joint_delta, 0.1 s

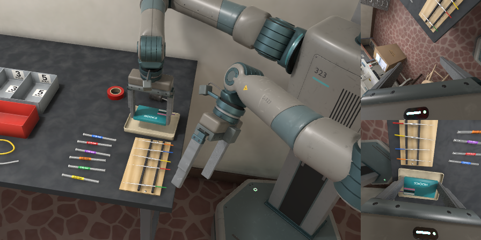R joints 117 84 -120 133 -90 86 14, 394 -436 59, -1 0 -100, 56 -83 0, 109. L joints 106 -1 -94 112 74 -94 -154, 529 -118 169, 53 3 -85, -85 -4 -53, 128. Torso joints 611. Camera 949 204 844, -54 -49 -68, -72 69 7

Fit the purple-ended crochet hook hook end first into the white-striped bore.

R490514495505486495481490 L500500500499500500499500
